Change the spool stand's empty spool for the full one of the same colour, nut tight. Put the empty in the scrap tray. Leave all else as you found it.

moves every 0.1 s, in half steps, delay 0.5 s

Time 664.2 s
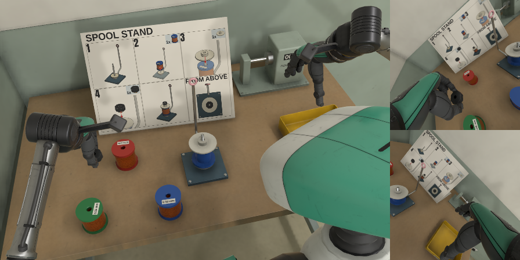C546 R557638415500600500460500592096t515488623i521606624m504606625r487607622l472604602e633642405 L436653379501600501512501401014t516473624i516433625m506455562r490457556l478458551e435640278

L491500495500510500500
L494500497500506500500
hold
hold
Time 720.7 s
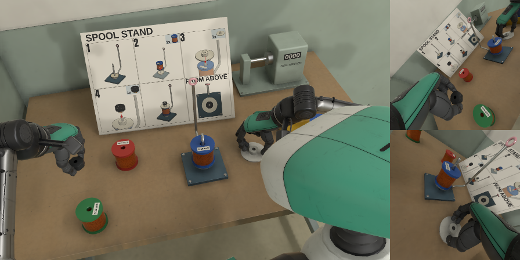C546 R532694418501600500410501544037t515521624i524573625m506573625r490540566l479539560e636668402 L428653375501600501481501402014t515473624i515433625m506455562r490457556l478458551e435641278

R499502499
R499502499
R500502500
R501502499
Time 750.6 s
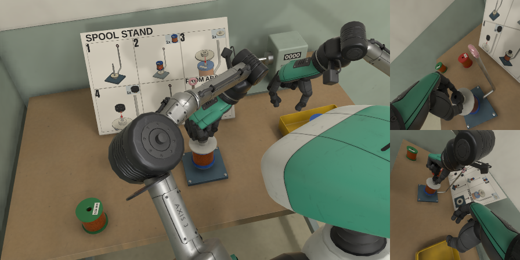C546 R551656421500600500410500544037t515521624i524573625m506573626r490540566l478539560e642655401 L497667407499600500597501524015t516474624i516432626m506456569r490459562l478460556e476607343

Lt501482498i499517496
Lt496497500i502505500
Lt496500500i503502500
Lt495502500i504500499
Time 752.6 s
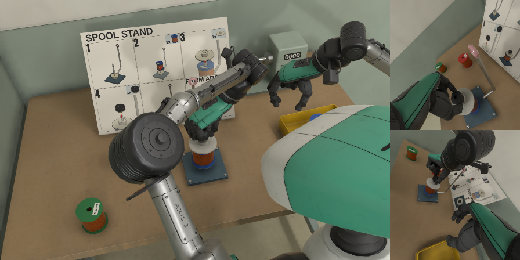C546 R551656421500600500410500544037t515521624i524573625m506573626r490540566l478539560e642655401 L497667407499600500597501524015t515474624i515433626m506456569r490459562l478460556e476607343

Li498517495
Lt496498500i503503499
Lt494501500i504500499
Lt496503500i502498500
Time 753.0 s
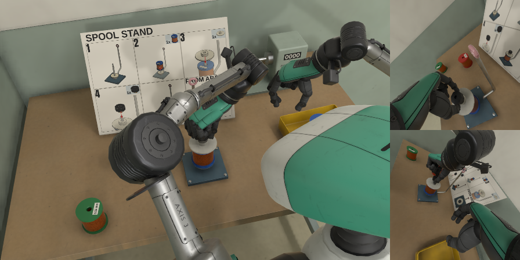C546 R551656421500600500410500544037t515521624i524573625m506573626r490540566l478539560e642655401 L497667407499600500597501524012t507472624i524434626m506456569r490459562l478460556e476607343

Lt503506500i497495500
Lt511509500i489492500
Lt517508500i483492500
Lt516504500i486497500
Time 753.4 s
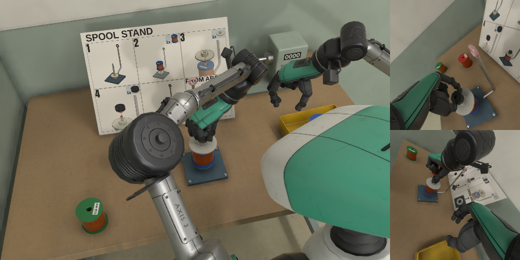C546 R551656421500600500410500544037t515521624i524573625m506573626r490540566l478539560e642655401 L497667407499600500597501524005t500467624i531438626m506456569r490459562l478460556e476607343

Lt509498499i492503499
Lt504490498i499511498
Lt501485497i501515497
Lt498486497i502515497
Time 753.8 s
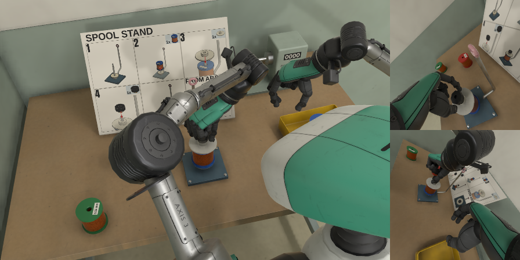C546 R551656421500600500410500544037t515521624i524573625m506573626r490540566l478539560e642655401 L497667407499600500597501524014t502473624i529433626m506456569r490459562l478460556e476607343

Lt497487497
Lt497486497i504515496
Lt496486497i505515496
Lt495484497i505516496
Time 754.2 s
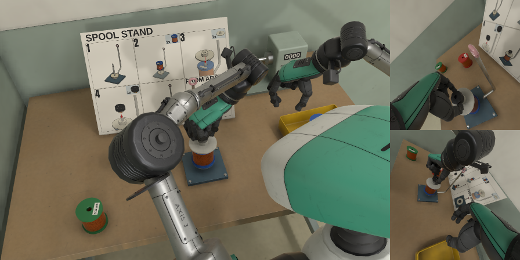C546 R551656421500600500410500544037t515521624i524573625m506573626r490540566l478539560e642655401 L497667407499600500597501524016t516475624i515431625m506456569r490459562l478460556e476607343

Lt496483497i505517496
Lt497482497i504517496
Lt499482497i502518495
Lt501482497i499517495
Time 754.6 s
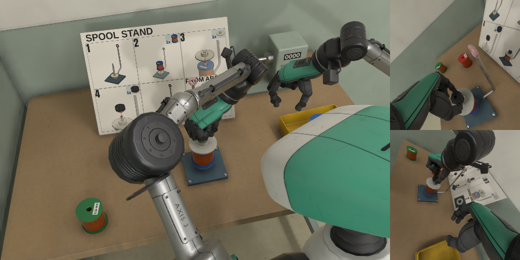C546 R551656421500600500410500544037t515521624i524573625m506573626r490540566l478539560e642655401 L497667407499600500597501524015t515474624i516432626m506456569r490459562l478460556e476607343

Lt496497500i502504500
Lt495501500i503501500
Lt496502500i503499500
Lt500505500i499497499
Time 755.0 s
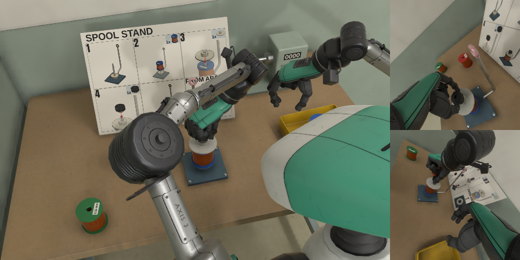C546 R551656421500600500410500544037t515521624i524573625m506573626r490540566l478539560e642655401 L497667407499600500597501524011t506471624i526435626m506456569r490459562l478460556e476607343

Lt508508500i492493500
Lt515509500i485492500
Lt518507500i484494500
Lt512501499i490500499
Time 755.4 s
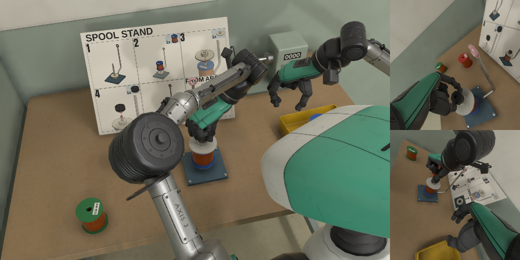C546 R551656421500600500410500544037t515521624i524573625m506573626r490540566l478539560e642655401 L497667407499600500597501524006t499468624i532438626m506456569r490459562l478460556e476607343

Lt506492499i497508499
Lt502486498i501514498
Lt500485497i501516497
Lt497486497i502515496
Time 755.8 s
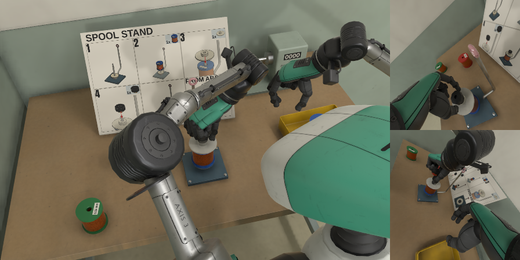C546 R551656421500600500410500544037t515521624i524573625m506573626r490540566l478539560e642655401 L497667407499600500597501524016t505475624i525431626m506456569r490459562l478460556e476607343

Lt496486497i503515496
Lt496486497i505515496
Lt495485497i505515496
Lt496483497i505516496
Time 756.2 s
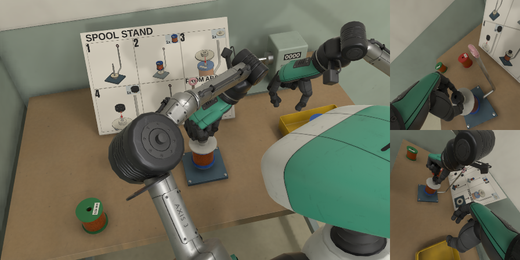C546 R551656421500600500410500544037t515521624i524573625m506573626r490540566l478539560e642655401 L497667407499600500597501524016t517474624i515432626m506456569r490459562l478460556e476607343

Lt496482497i503517496
Lt498482497i502518495
Lt500482497i500518495
hold
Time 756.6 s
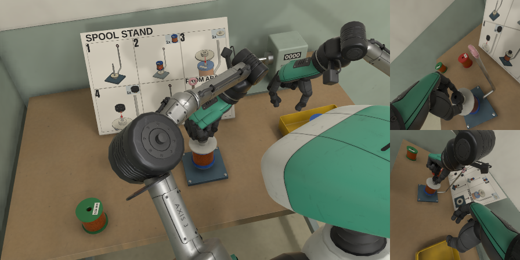C546 R551656421500600500410500544037t515521624i524573625m506573626r490540566l478539560e642655401 L497667407499600500597501524015t514474624i517432626m506456569r490459562l478460556e476607343

Lt496500500i503502500
Lt495503500i503499500
Lt497504500i501497500
Lt504507500i495494499
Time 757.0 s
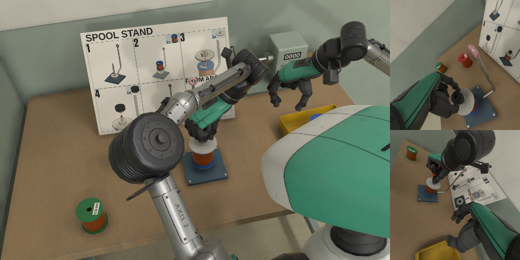C546 R551656421500600500410500544037t515521624i524573625m506573626r490540566l478539560e642655401 L497667407499600500597501524009t504470624i527435626m506456569r490459562l478460556e476607343

Lt513509500i488492500
Lt518508500i483493500
Lt515503500i487498500
Lt508496499i494505499
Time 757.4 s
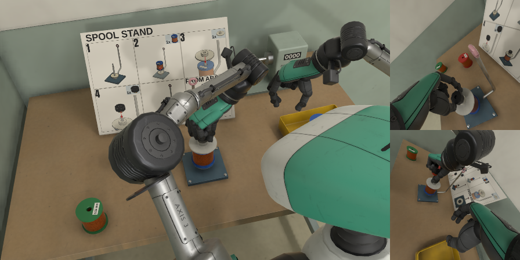C546 R551656421500600500410500544037t515521624i524573625m506573626r490540566l478539560e642655401 L497667407499600500597501524006t498468624i533438626m506456569r490459562l478460556e476607343

Lt503488498i500512498
Lt501485497i502516497
Lt498486497i502515497
Lt497486497
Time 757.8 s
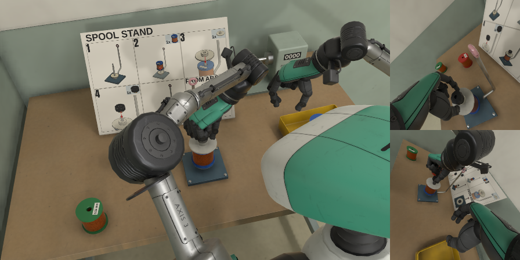C546 R551656421500600500410500544037t515521624i524573625m506573626r490540566l478539560e642655401 L497667407499600500597501524019t509476624i521430626m506456569r490459562l478460556e476607343

Lt496486497i503515496
Lt496485497i505515496
Lt495484497i506516496
Lt496483497i505517496
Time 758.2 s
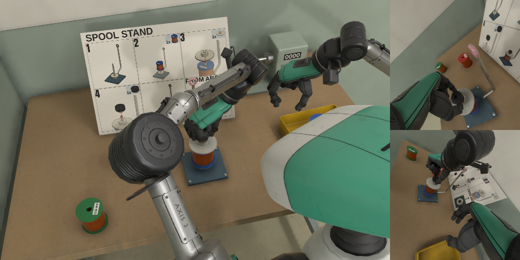C546 R551656421500600500410500544037t515521624i524573625m506573626r490540566l478539560e642655401 L497667407499600500597501524015t516474624i515432625m506456569r490459562l478460556e476607343

Lt497482497i503518495
Lt499482497i500518495
Lt501483498i498517496
Lt496498500i502504500
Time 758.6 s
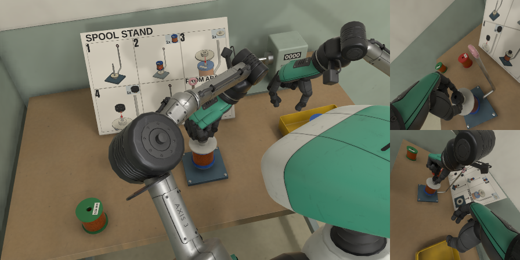C546 R551656421500600500410500544037t515521624i524573625m506573626r490540566l478539560e642655401 L497667407499600500597501524015t513474624i518432626m506456569r490459562l478460556e476607343

Lt495501500i504501500
Lt496502500i503499499
Lt502505500i499496499
Lt510509500i491492500
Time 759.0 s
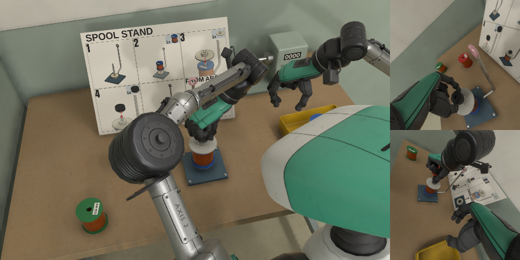C546 R551656421500600500410500544037t515521624i524573625m506573626r490540566l478539560e642655401 L497667407499600500597501524008t503469624i529436626m506456569r490459562l478460556e476607343

Lt517509500i485492500
L499500499t516506500i484495500
Lt510499499i490502499
Lt504491498i497509498
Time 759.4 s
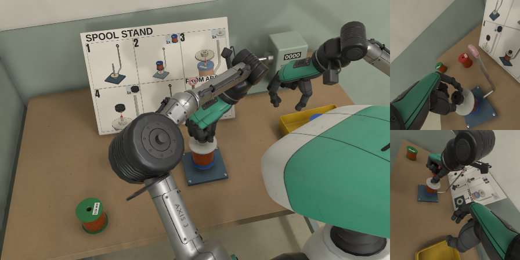C546 R551656421500600500410500544037t515521624i524573625m506573626r490540566l478539560e642655401 L497667407499600500597501524007t497468624i533438626m506456569r490459562l478460556e476607343

Lt501485497i501515497
Lt498486497i502515497
Lt498486497
Lt497486497i503515497
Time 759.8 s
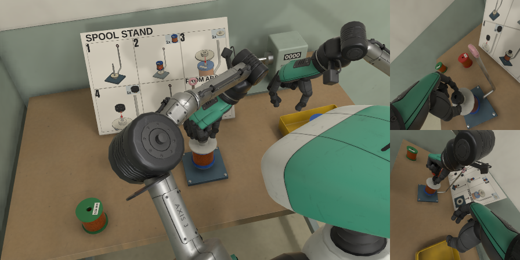C546 R551656421500600500410500544037t515521624i524573625m506573626r490540566l478539560e642655401 L497667407499600500597501524020t513477624i518429626m506456569r490459562l478460556e476607343

Lt497485497i505515496
Lt496484497i506515496
Lt495483497i505516496
Lt496482497i504517496
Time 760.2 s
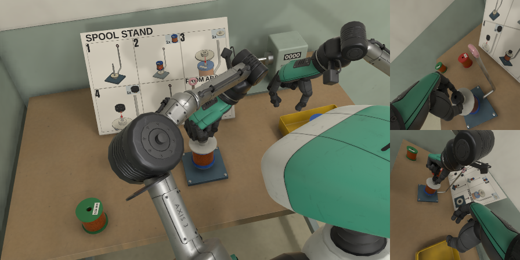C546 R551656421500600500410500544037t515521624i524573625m506573626r490540566l478539560e642655401 L497667407499600500597501524015t515474624i515433625m506456569r490459562l478460556e476607343

Lt498481497i502517496
Li500517495
Lt496496500i503504500
Lt496500500i504502500
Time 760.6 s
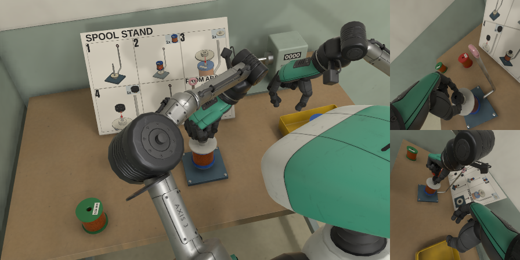C546 R551656421500600500410500544037t515521624i524573625m506573626r490540566l478539560e642655401 L497667407499600500597501524014t510473624i521433626m506456569r490459562l478460556e476607343

Lt496502500i504500500
Lt499504500i500497499
Lt506507500i494493499
Lt514509500i486491500
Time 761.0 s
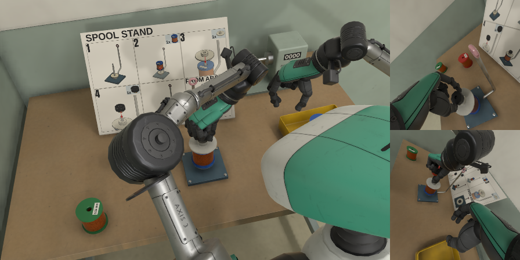C546 R551656421500600500410500544037t515521624i524573625m506573626r490540566l478539560e642655401 L497667407499600500597501524006t501468624i530438626m506456569r490459562l478460556e476607343

Lt517507500i483493500
Lt513502500i488499500
Lt507494499i495507499
Lt502487498i500514498
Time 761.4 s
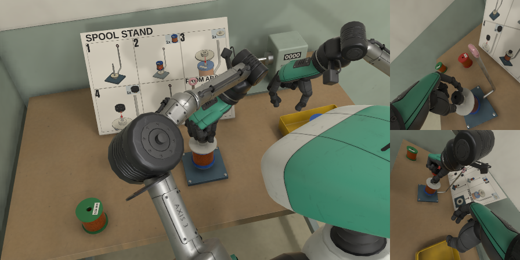C546 R551656421500600500410500544037t515521624i524573625m506573626r490540566l478539560e642655401 L497667407499600500597501524009t498470624i533437625m506456569r490459562l478460556e476607343

Lt501485497i502515497
Lt497486497i502515497
Li503514496
Lt496486496i504515496
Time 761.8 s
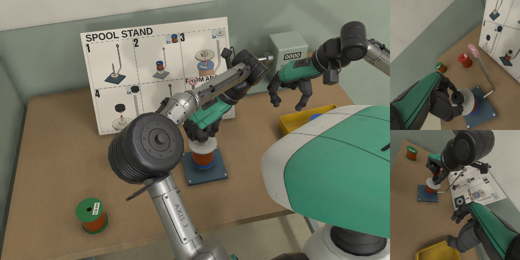C546 R551656421500600500410500544037t515521624i524573625m506573626r490540566l478539560e642655401 L497667407499600500597501524019t516477624i515429625m506456569r490459562l478460556e476607343

L501500499t496485497i505515496
Lt495483497i505515496
Lt496482497i505516496
Lt497482497i503517496
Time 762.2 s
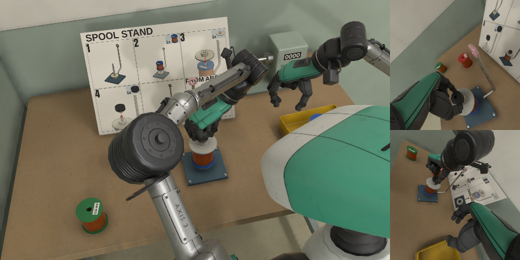C546 R551656421500600500410500544037t515521624i524573625m506573626r490540566l478539560e642655401 L497667407499600500597501524015t515474624i515433626m506456569r490459562l478460556e476607343

Lt500482497i501518495
Li498517495
Lt496498500i503503499
Lt495502500i503500500
